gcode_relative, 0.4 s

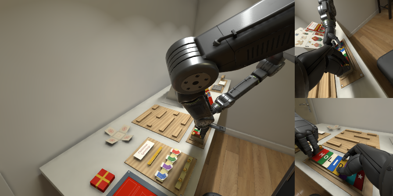R 320 -119 835, -9 64 -77, 99 16 2, 14, tips 14 21 105, 13 58 105, 5 36 62, -8 34 55, -17 33 50. L 296 -6 849, 0 -4 -100, -8 100 -4, 7, tips 17 -30 104, 20 -48 105, 5 -49 105, -8 -35 47, -18 -35 43. Base. Camera 236 597 1296, 49 -76 -42, -84 -55 2

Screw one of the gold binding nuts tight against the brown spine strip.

T1 G91 G1 X0.0 Y0.0 Z0.0 A0.0 B0.0 C0.0 S19.0
T2 G91 G1 X-0.8 Y-1.1 Z3.9 A0.0 B0.1 C9.1 S11.5
T2 M100 (thumb) 4.0 11.9 2.6
T2 M100 (index) 1.3 -7.8 1.1
T2 M100 (middle) 0.1 -7.5 2.4
T2 M100 (ring) 0.1 1.7 0.7
T2 M100 (little) 0.0 0.7 1.7
